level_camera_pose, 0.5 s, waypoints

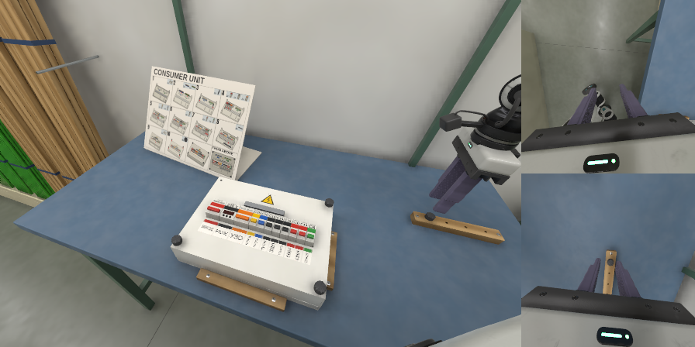R 425 379 329, -1 100 0, 37 1 93, 36. L -424 310 86, 0 100 0, 9 0 100, 55. Base. Camera 473, 0 67 75, 100 0 0
R606595332499600500537501593036 L394578272500600500509500600055 B500500500

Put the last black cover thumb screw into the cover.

R610604333500600500532500595036
